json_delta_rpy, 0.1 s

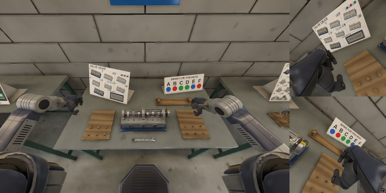R 443 -305 229, 0 0 -100, 100 -2 0, 11, tips 17 28 107, 17 65 108, 7 44 74, -10 40 66, -21 39 60. L 447 402 243, 0 0 -100, -100 -1 0, 20, tips 17 -22 106, 17 -72 108, 6 -43 74, -10 -40 66, -22 -39 60. Base. Head 0 49. Camera 110 0 742, 66 0 -75, 0 -100 0

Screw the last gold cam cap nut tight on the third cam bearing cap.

{"right": {"position": {"x": -1.3, "y": -3.9, "z": 1.2}, "rotation": {"roll": 0.0, "pitch": 0.0, "yaw": 0.4}, "grip": 0.12}, "left": {"grip": 0.22}}
